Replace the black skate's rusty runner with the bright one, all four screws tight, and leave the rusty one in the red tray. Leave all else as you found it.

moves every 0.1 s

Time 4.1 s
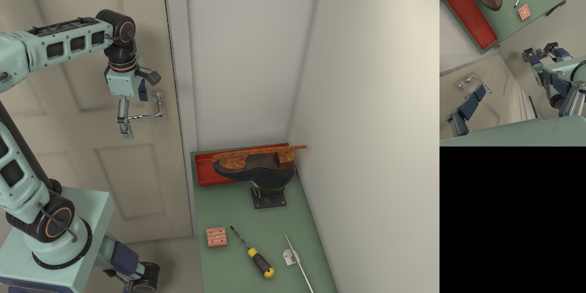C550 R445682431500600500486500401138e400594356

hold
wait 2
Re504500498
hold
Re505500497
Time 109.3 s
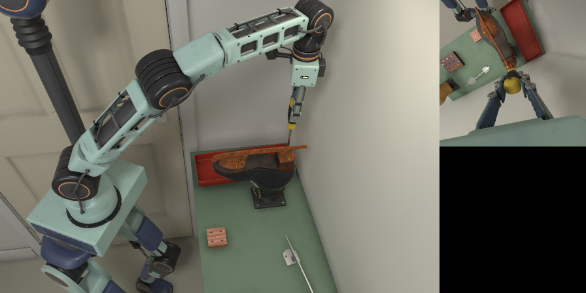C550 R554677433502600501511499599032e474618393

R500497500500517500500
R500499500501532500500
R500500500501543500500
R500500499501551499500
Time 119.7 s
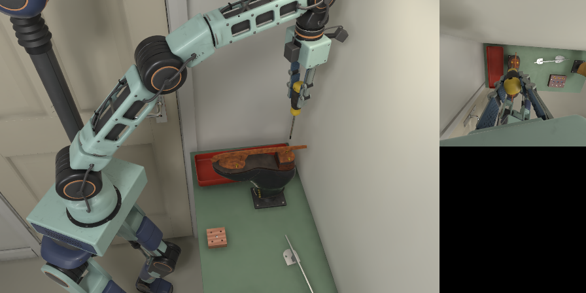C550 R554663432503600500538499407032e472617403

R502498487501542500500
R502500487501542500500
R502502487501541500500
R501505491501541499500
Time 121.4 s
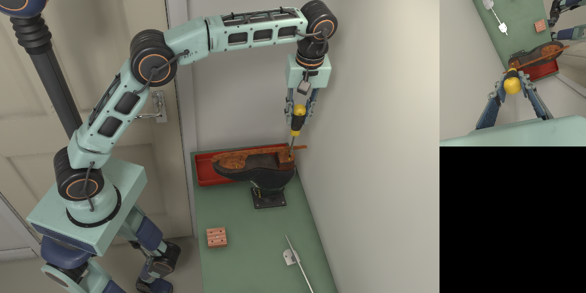C550 R555677426502600500400502500032e468614406

hold
R500502501500499500500
R500504501500498500500
R500504500
R500503500
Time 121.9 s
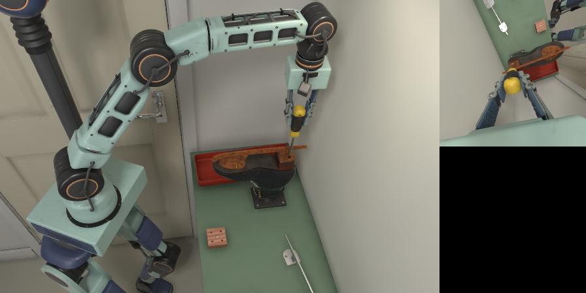C550 R555678427501600500400501499032e468614406

R500502500
R500502500500499500500
R500503500500493500500
R500503500500487500500
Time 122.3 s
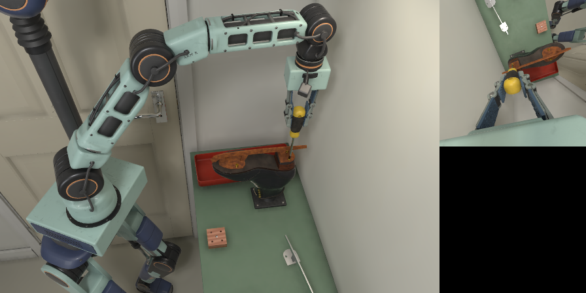C550 R555679427502600499400502494032e468614406

R500501500500485500500
R500501500500482500500
R500501500499473500500
R500501500499463500500
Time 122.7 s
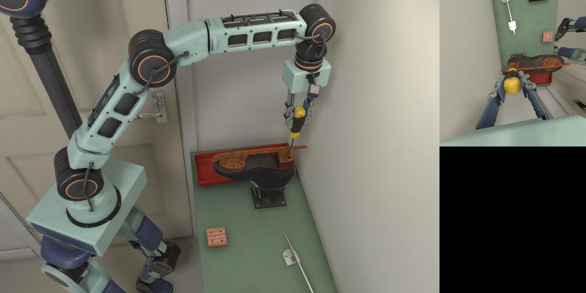C550 R555679427502600499407502464032e468614405

R500501500499455500500
R501501499499449500500
R501501499499447500500
R501501500499446500500
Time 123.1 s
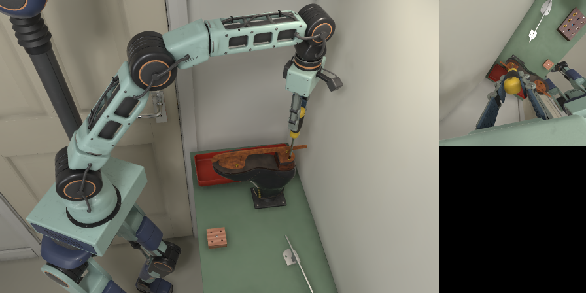C550 R555679426502600500457501410032e468613402

R501501500499446500500
R501501500499446500500
R501501500499446500500
R501501500499447500500
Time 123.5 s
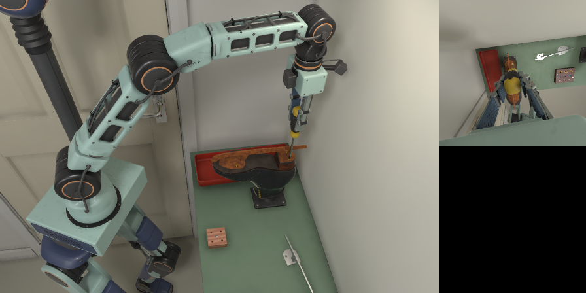C550 R555678426502600500537499407032e469613398

R501501500499445500500
R501501500499446500500
R501501500499445500500
R501501500499445500500
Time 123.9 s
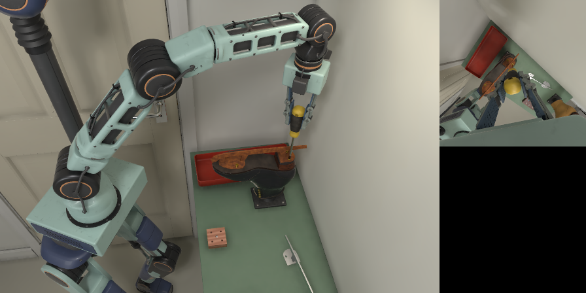C550 R555678426502600500593498464032e470614395

R501501500499445500500
R501501500499445500500
R501501500499446500500
R501501500499446500500
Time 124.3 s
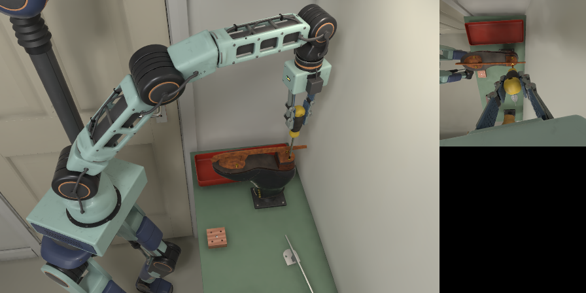C550 R555678426502600500589498545032e472615392

R501501500499445500500
R501501500499447500500
R501501501499451500500
R501501501499460500500
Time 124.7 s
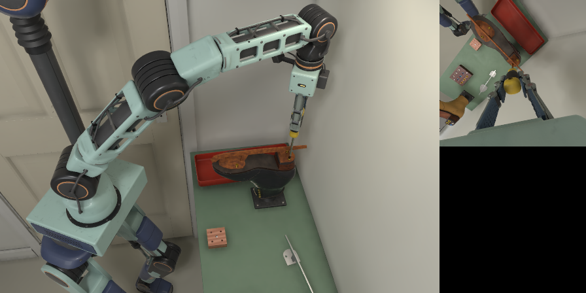C550 R555678426502600501530499596032e474616389

R501502500500477500500
R501502500500492500500
hold
hold
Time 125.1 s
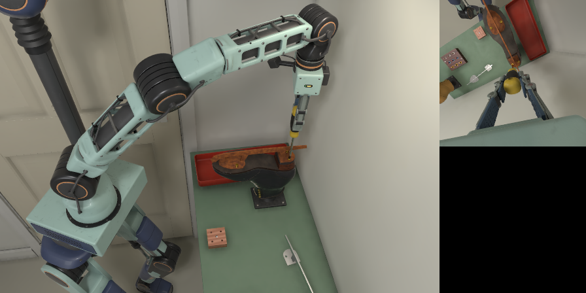C550 R555678426502600500508500600032e474617388

hold
R500499500501502500500
R500497499501505500500
R500497500501518500500
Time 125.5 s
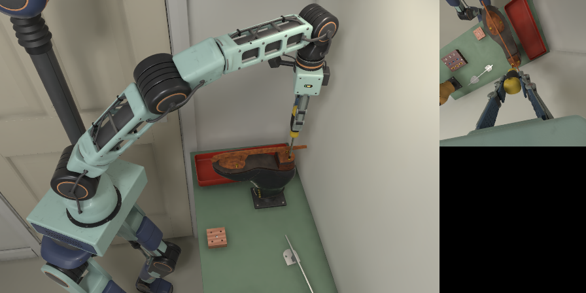C550 R555678426501600501512499599032e474617388

R500499500501532500500
R500500500501543500500
R500500499501551499500
R499499500501554499500
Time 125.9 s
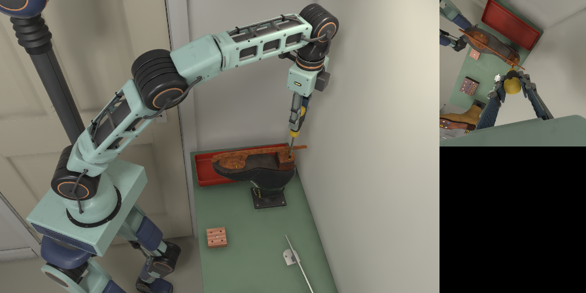C550 R555678426502600501567498574032e472615390

R500499500501555500500
R500500500501555500500
R499500500501554500500
R499500500502554500500
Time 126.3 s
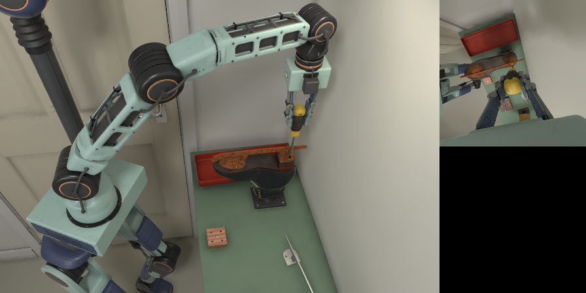C550 R555678426503600501600497500032e471614394

R500500500502554500500
R500500499501554500500
R499499500501555500500
R499499501501554500500
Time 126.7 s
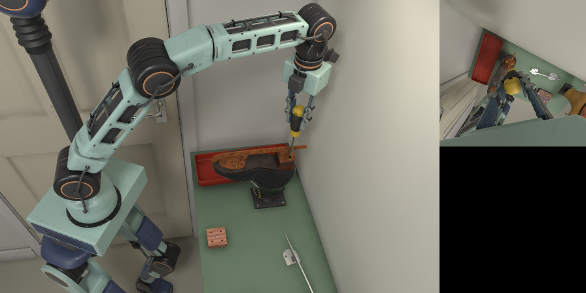C550 R555678426503600500568498427032e469613397

R500500500501555500500
R501500500501554500500
R500500501502555499500
R500500501502555499500
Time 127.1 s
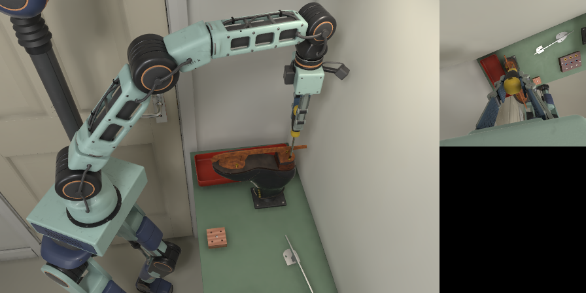C550 R555678426503600500491500400032e468613400

R500499500501554500500
R500499500501555500500
R500500500501554500500
R500500500502553500500e499503511
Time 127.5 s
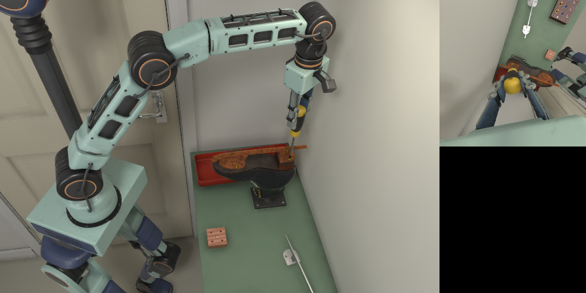C550 R555677426502600499421501439032e468614403

R501500500502554500500
R500500500501549500500
R500500500500538500500
R500502500500521500500
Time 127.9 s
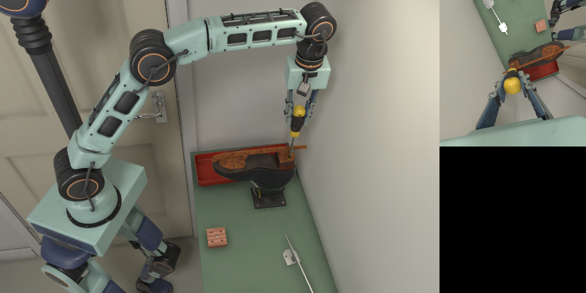C550 R555678427502600499400502506032e467615407

R501504500500505500500
R500503500500485500500
R500502500499467500500
R500502500499455500500
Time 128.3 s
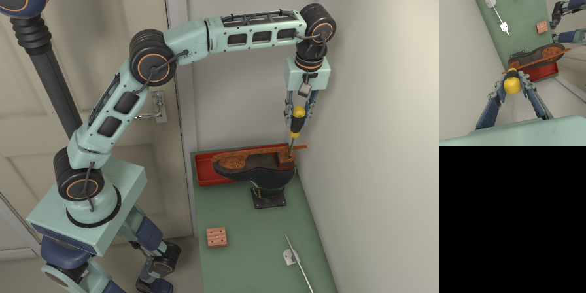C550 R555678427502600499401502488032e467615407

R500502499499448500500
R500501499499445500500
R500501500499445500500
R500502500499445500500
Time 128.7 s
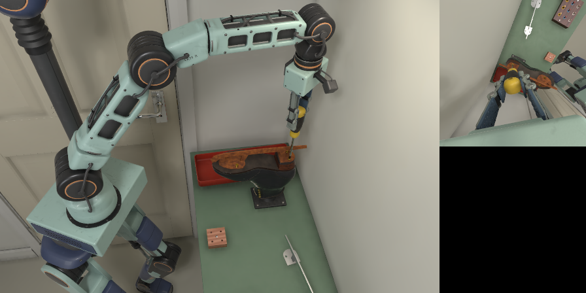C550 R555678427502600500440501420032e468614403

R500502499499446500500
R501502500499445500500
R501502500498444500500
R501502500498444500500
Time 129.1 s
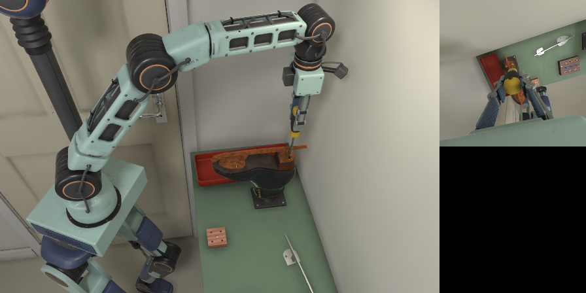C550 R554678426503600500519499402032e468613400

R501502499499446500500
R501502499499445500500
R501502500499446500500
R501502500498446500500
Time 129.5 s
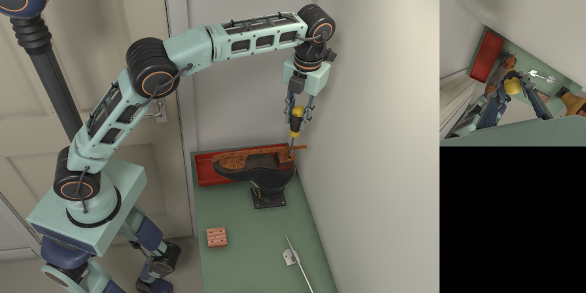C550 R555678426503600501586498448032e469614396

R501502500499446500500
R501502500499446500500
R501502500499445500500
R501502501499445500500
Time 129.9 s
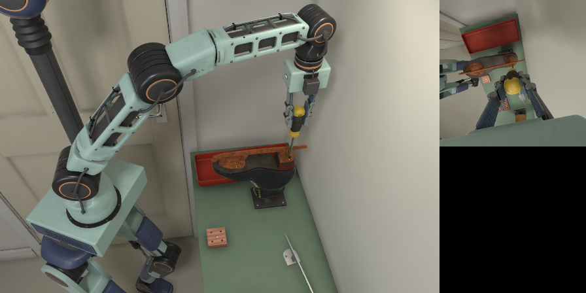C550 R555678426503600501596497527032e471614393

R501502501499445500500
R501502501499444500500
R501502501499446501500
R501502500499453501500
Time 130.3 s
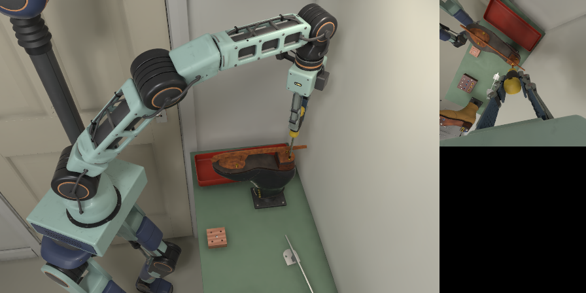C550 R555678426502600501545499589032e473616390

R501502500499460500500
R500502500500476500500
hold
R501502500500499500500
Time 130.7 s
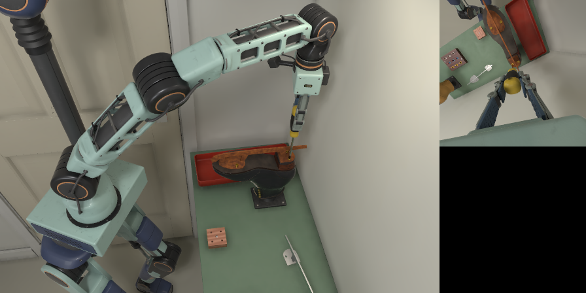C550 R555678426502600501509499600032e474617389

hold
hold
R500499500500501500500
R500497500500505500500
R500497500500518500500
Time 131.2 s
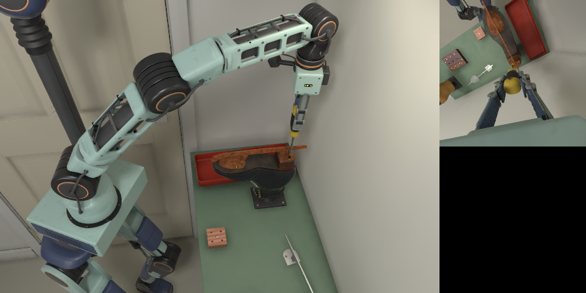C550 R555677426501600500512499599032e474617389

R500499500501532500500
R500500500501543499500
R500500499501552499500
R499499499502554500500
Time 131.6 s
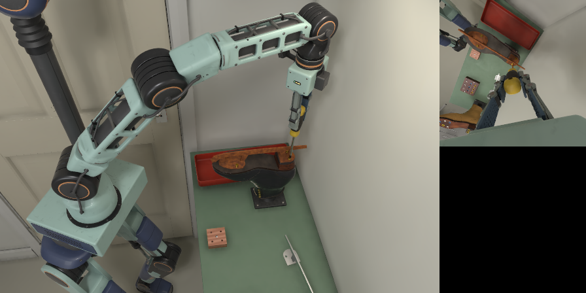C550 R555677426502600501568498573032e472615391

R499500500502553500500
R500500500501555500500
R499499500501554500500
R499499500501554500500
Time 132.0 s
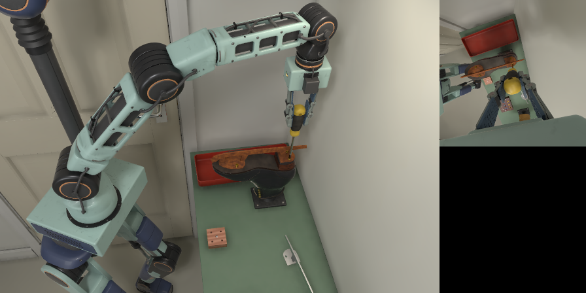C550 R555677426502600501600498501032e471614394

R500500499501555500500
R500500500501555500500
R499500500502554499500
R499500500502554499500
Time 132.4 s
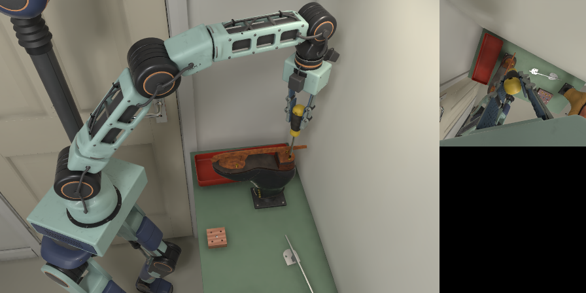C550 R555677426503600500568498427032e469613397

R500499500501555500500
R501499501501554500500
R500500501501554500500
R499500500502554500500
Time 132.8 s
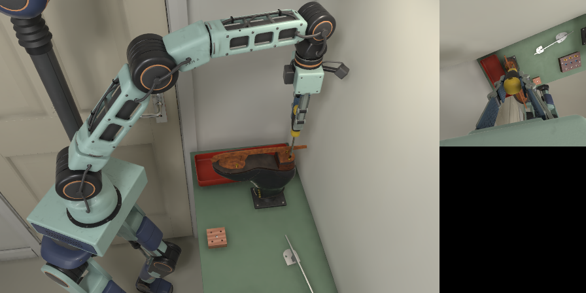C550 R555677426503600500492500400032e468613400

R500500500502555500500
R500500500501555500500
R500500501501554500500
R500500501501555500500
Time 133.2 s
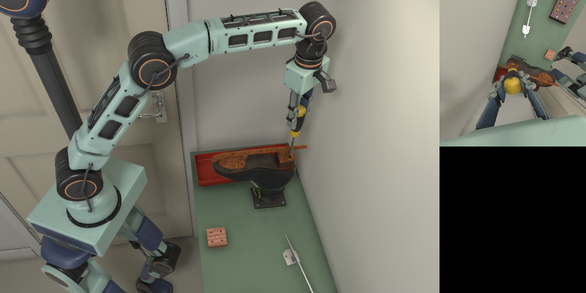C550 R555677427502600499420501440032e468614404

R501499500501553500500
R501500500501547500500
R501500500501539499500
R500502500501522499500
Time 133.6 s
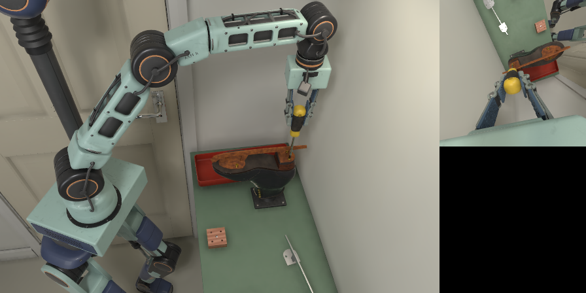C550 R555678427502600499400502506032e468615406

R500503500500505500500
R500503500500485500500
R500502500499468500500
R500501500499455500500
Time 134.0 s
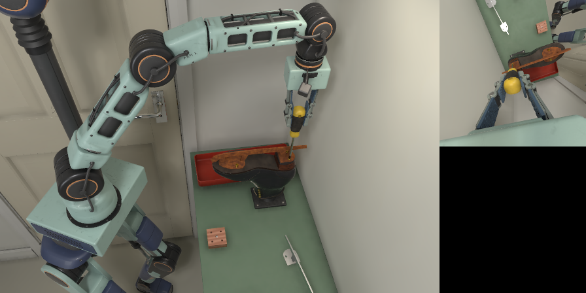C550 R555678427502600499401502488032e467614406

R500501500499448500500
R500501499499446500500
R500502499499446500500
R500501499499444500500
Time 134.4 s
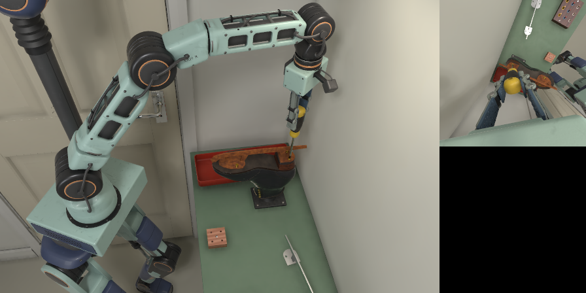C550 R554678426503600500440501420032e468614402

R501501500499446500500
R501501500498445500500
R501501500498445500500
R501502499499445500500
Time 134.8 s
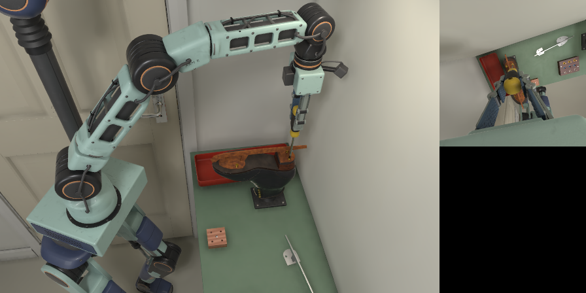C550 R554678426503600500520499402032e468613399

R501502499499447500500
R501502500499446500500
R501502500499445500500
R501502500499446500500
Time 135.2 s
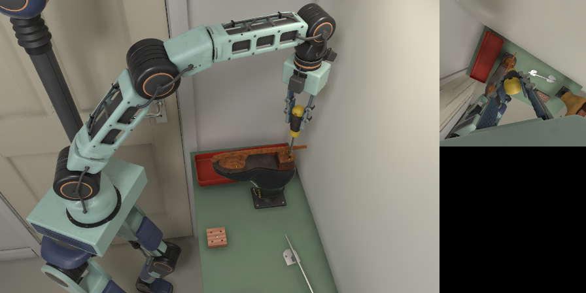C550 R555678426503600501585498448032e470614395

R501502500499445500500
R501502500499445500500
R501502500499446500500
R501502501498446500500
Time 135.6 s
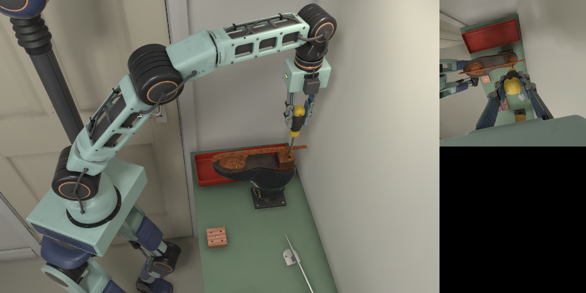C550 R555678426502600501596497528032e471615392

R501502501498446500500
R501502500499445501500
R501502500499447501500
R501502500499453500500
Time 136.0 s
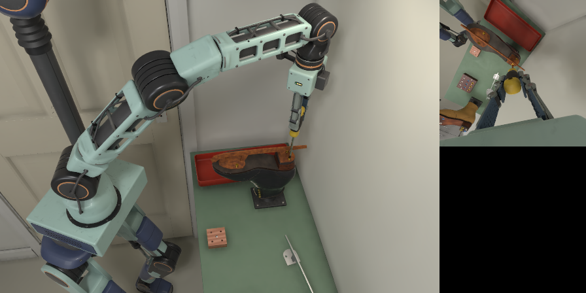C550 R555678426502600501544499590032e473616390

R501502500499461500500
R501502500500477500500
R501502500500492500500
hold
